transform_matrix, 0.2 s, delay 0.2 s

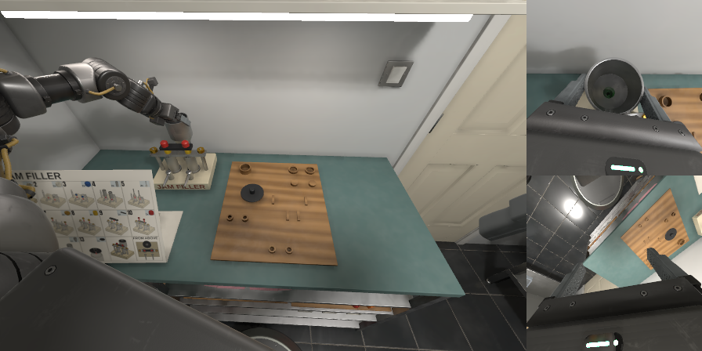R 267 -182 487, 11 16 -98, 20 96 18, 110. L 644 592 234, 64 7 -77, 11 -99 0, 90. Base. Head 21 46. Camera 126 30 649, 64 25 -72, 36 -93 0
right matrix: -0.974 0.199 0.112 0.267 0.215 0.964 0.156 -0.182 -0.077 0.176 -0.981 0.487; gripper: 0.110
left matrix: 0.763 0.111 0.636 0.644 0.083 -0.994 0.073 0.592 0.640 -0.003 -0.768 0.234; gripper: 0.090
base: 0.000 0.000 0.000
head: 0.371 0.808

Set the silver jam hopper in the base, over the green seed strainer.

right matrix: -0.973 0.199 0.112 0.266 0.215 0.964 0.157 -0.183 -0.077 0.177 -0.981 0.487
left matrix: 0.765 0.102 0.636 0.644 0.077 -0.995 0.067 0.591 0.640 -0.002 -0.768 0.226; gripper: 0.080
head: 0.369 0.807
